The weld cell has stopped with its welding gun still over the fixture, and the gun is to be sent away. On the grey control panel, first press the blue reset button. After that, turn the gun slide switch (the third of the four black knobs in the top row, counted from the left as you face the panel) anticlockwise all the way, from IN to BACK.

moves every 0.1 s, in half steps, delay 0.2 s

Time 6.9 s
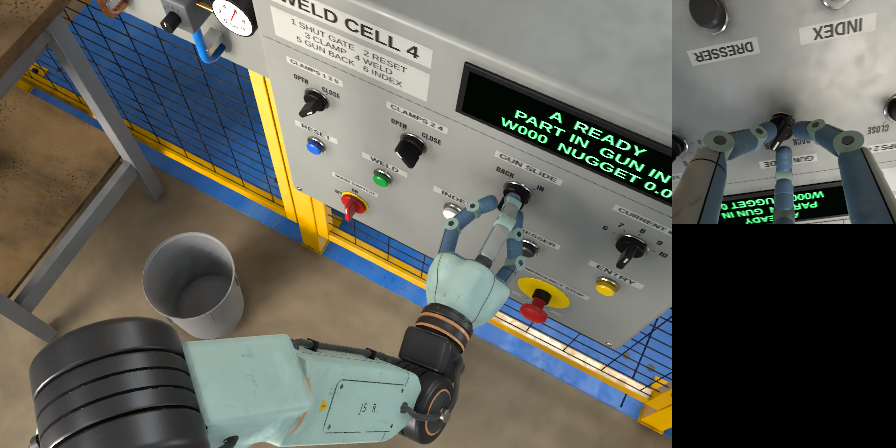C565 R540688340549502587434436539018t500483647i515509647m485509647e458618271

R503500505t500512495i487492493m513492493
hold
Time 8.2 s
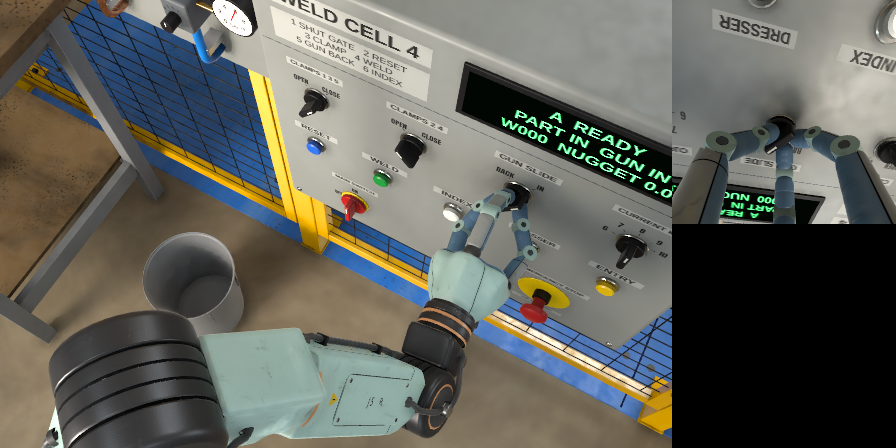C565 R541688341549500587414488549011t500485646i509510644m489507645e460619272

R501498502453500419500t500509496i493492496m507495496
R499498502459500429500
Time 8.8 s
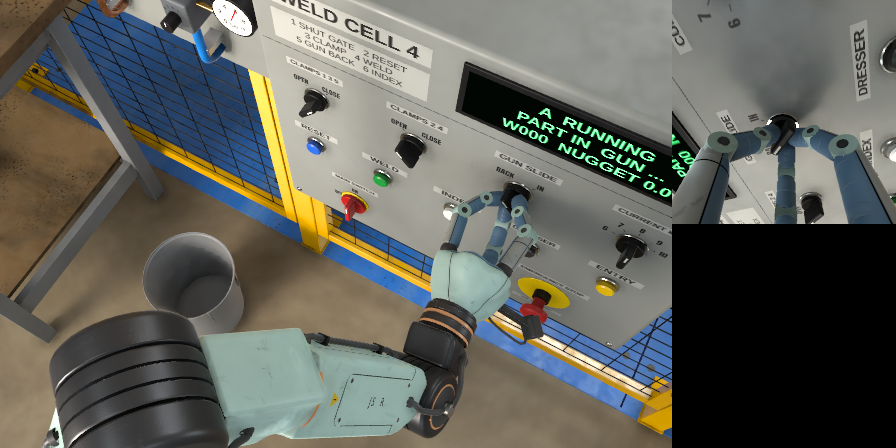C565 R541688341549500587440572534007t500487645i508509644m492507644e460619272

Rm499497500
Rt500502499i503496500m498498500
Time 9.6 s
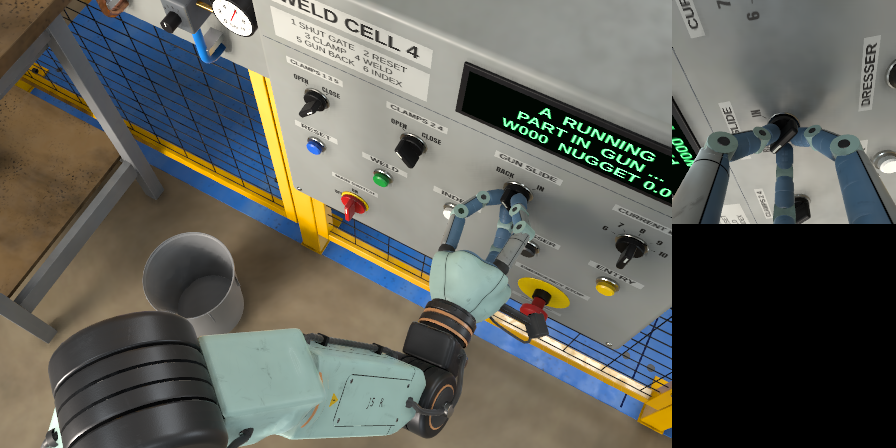C565 R541688341549500587444577532012t500487646i509510645m488507646e460619272

R500500500t500499500i501500500m501500500
R499500498t500497500i502501500m498501500
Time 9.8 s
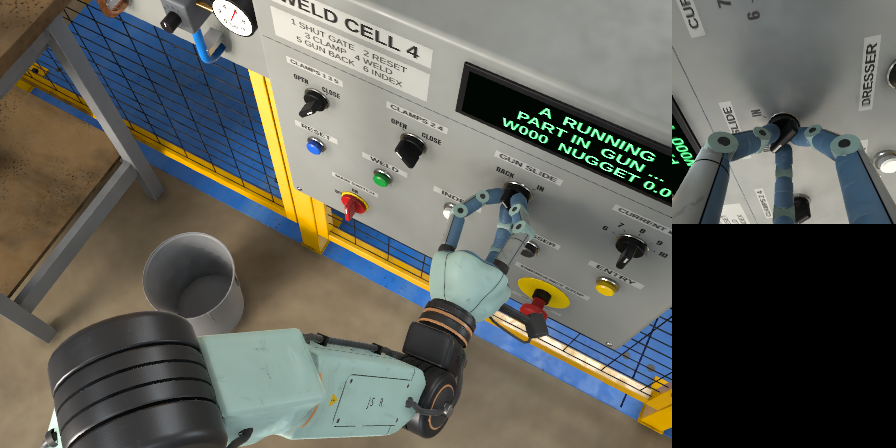C565 R541688341549500587444577532012t500487646i510510645m487507646e460619272

R497500495t500495500i504502500m496502500
R494500490t500485500i515506501m487507501
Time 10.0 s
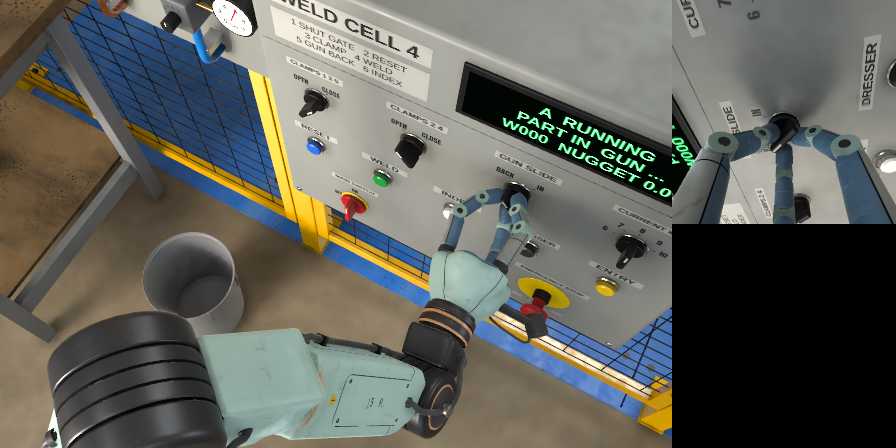C565 R541688341549500587444577532013t500486647i509511645m488508646e460619272

R490500481t500475500i529512501m478513501
R487500470t500474500i527511501m477513501
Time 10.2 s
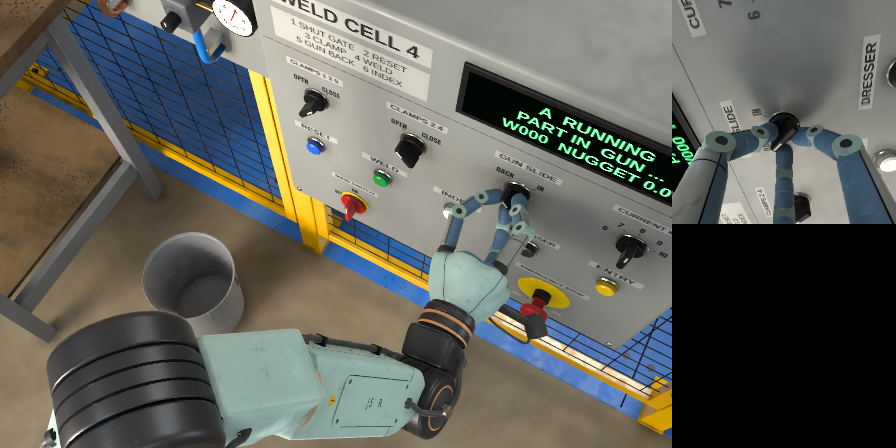C565 R541688341549500587444577532018t500483647i512512645m485509646e459618272

R484500457i518507501
R484498442500502500500i507503500
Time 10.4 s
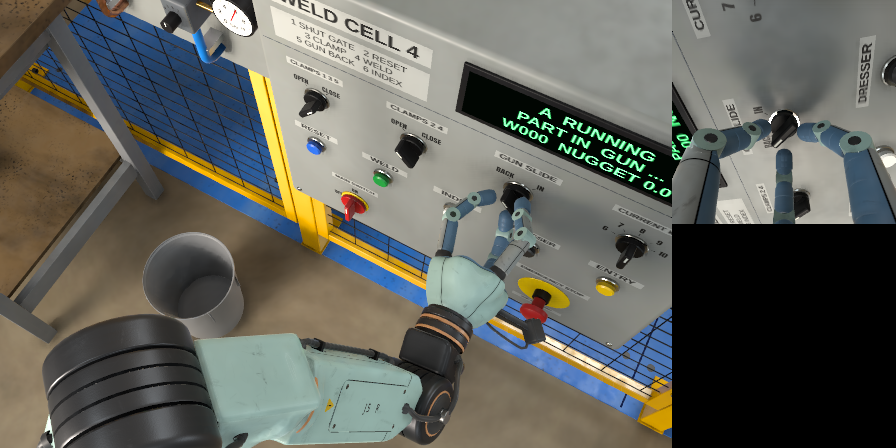C565 R539688338549500587444577532049t500467647i528518646m473516647e458617270

R486494428m496502500
R490494421500504500500t500499500
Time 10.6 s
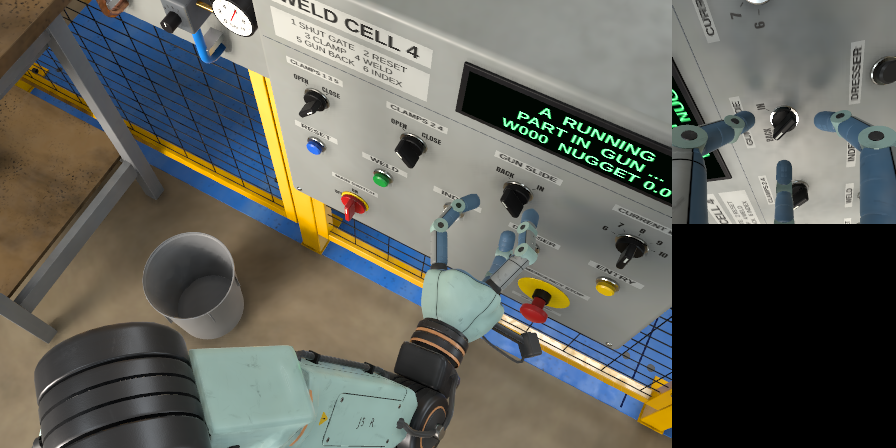C565 R538688333549500587444577532072t500456647i539523647m463522647e457616268

R494494422
R497494431500502500500
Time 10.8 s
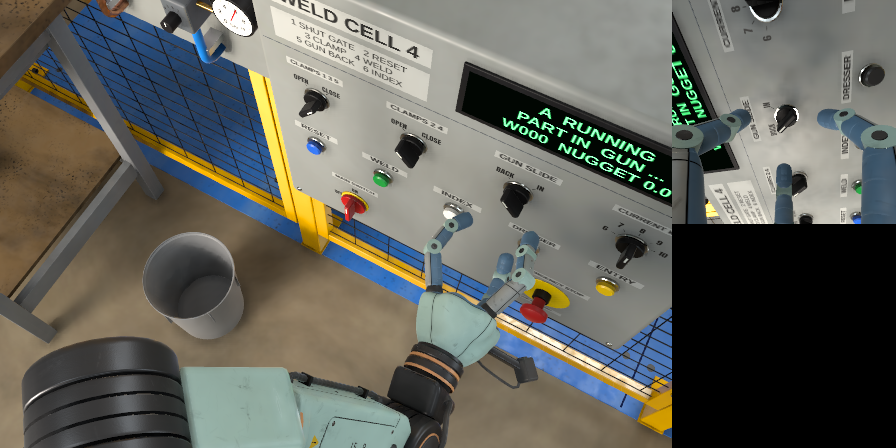C565 R536687324551500586445577532075t500454647i539523647m461523647e455615265

R502494438501504498500
R502496453
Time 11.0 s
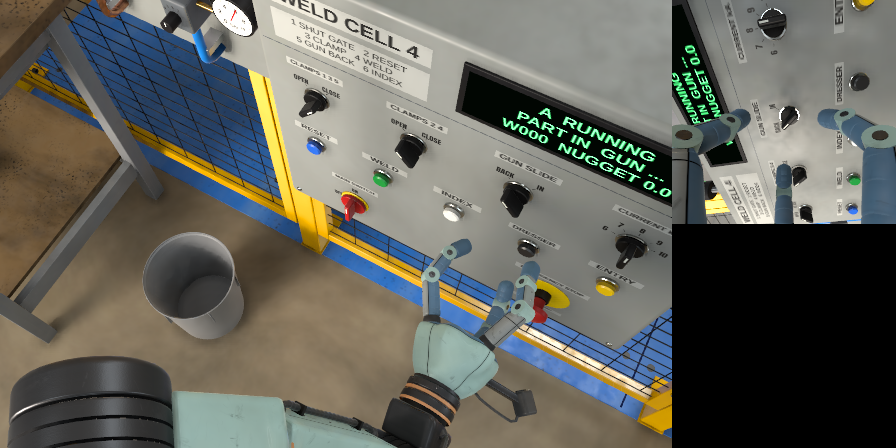C565 R536686316552500586445577533075t500454647i540523647m461523647e454614262

R502496468
R503498482
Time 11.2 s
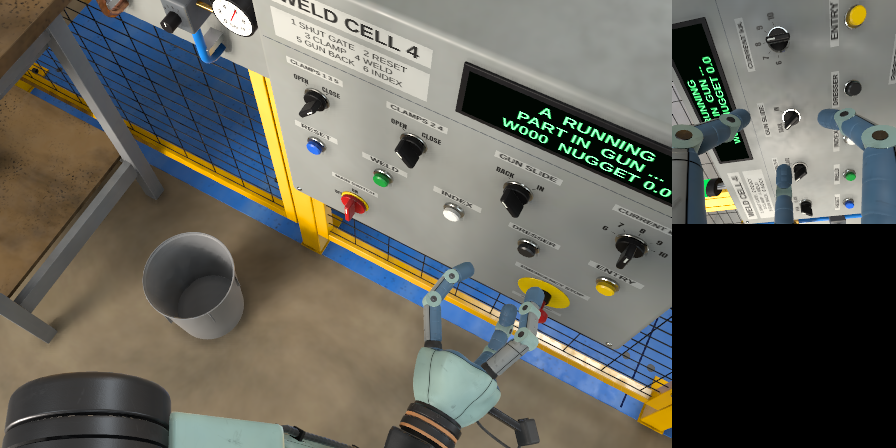C565 R536686310553500585446577534076t500454647i540523647m460523647e454614261

hold
hold
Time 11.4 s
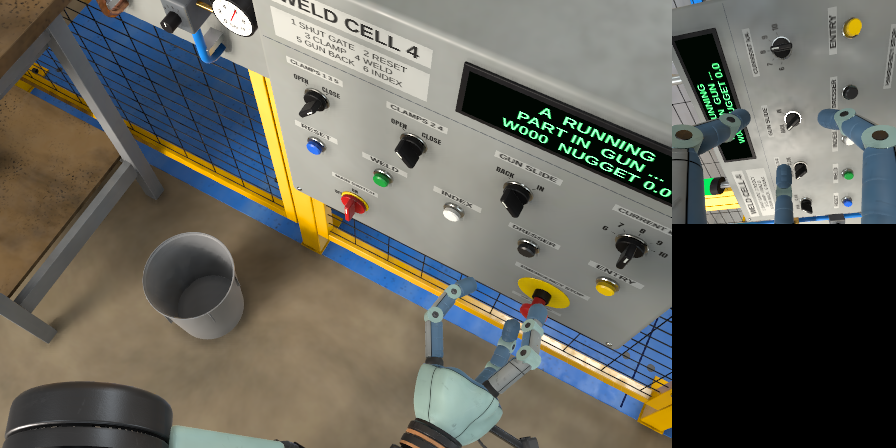C565 R536685307553500585446577534076t500454647i540523647m460523647e454614260

R500498500
hold
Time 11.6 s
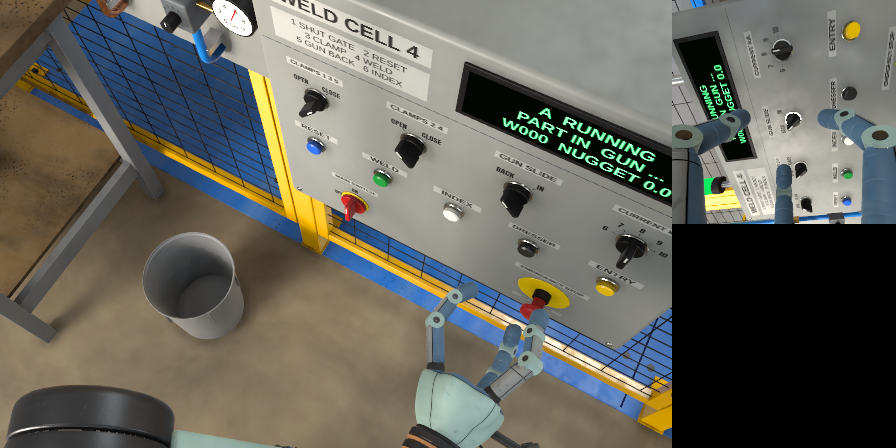C565 R536685306553500585446577534076t500454647i540523647m460523647e454614260

hold
hold
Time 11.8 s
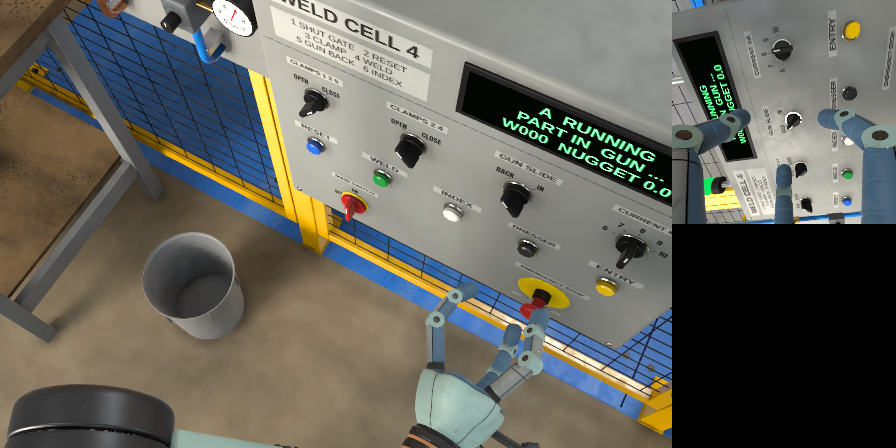C565 R536685306553500585446577534076t500454647i540523647m460523647e454614260

hold
hold
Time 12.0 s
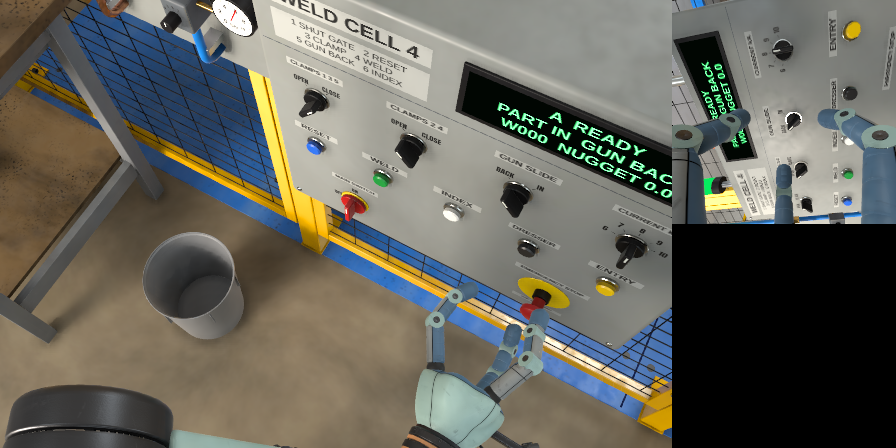C565 R536685306553500585446577534076t500454647i540523647m460523647e454614260

hold
hold
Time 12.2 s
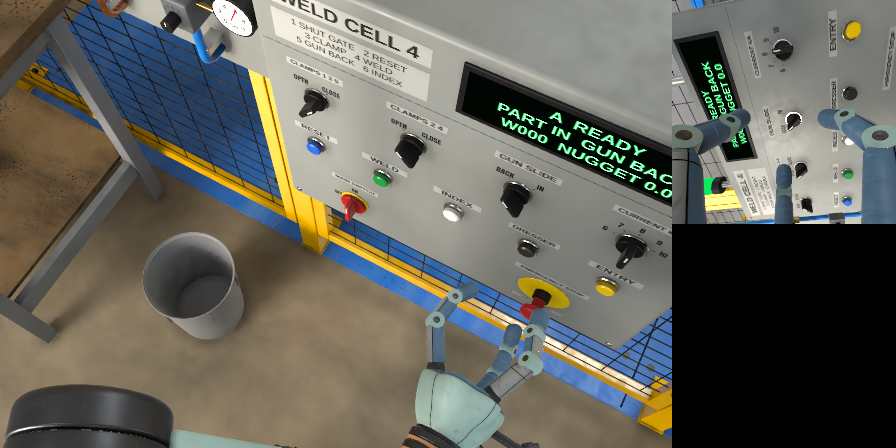C565 R536685306553500585446577534076t500454647i540523647m460523647e454614260

hold
hold
